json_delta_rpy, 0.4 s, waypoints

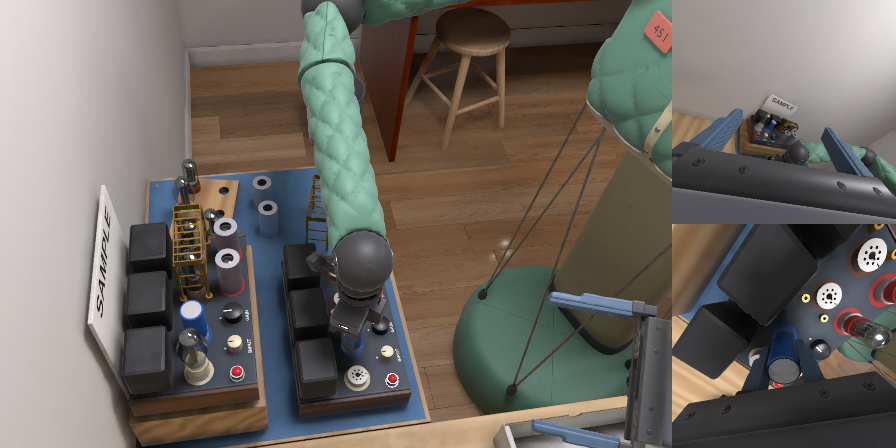R 764 68 108, 0 -1 -100, -77 -63 0, 34. L 735 369 518, 74 -66 -12, -58 -71 40, 110. Base. Camera 1064 508 1061, -31 -54 -78, -89 45 4

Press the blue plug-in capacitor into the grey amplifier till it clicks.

{"right": {"position": {"x": -0.9, "y": -0.2, "z": -4.4}, "rotation": {"roll": 0.2, "pitch": 0.2, "yaw": 0.0}, "grip": 0.21}, "left": {"position": {"x": -0.1, "y": 0.0, "z": -0.2}, "rotation": {"roll": 0.1, "pitch": 0.0, "yaw": 0.0}}, "base": {"forward": -0.1, "left": 0.0, "turn_left": 0.0}}
